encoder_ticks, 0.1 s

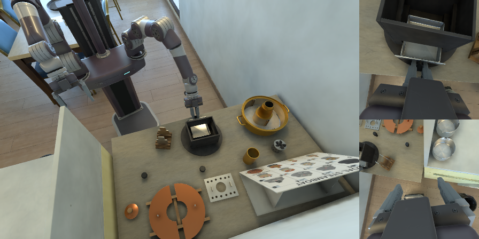R joints 5 -5 1 122 9 32 -16, 437 -202 313, 50 4 -87, 8 -100 0, 94. L joints 18 50 12 88 86 19 -117, 602 285 29, 53 -17 -83, -32 -95 0, 17. Torso joints 643. Base. Camera 1078 -59 877, -50 25 -83, 52 86 -5
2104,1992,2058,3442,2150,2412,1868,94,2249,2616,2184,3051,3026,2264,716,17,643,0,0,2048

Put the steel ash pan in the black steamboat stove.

2104,1992,2058,3442,2150,2412,1868,94,2232,2670,2124,3022,2934,2260,829,0,643,0,0,2048
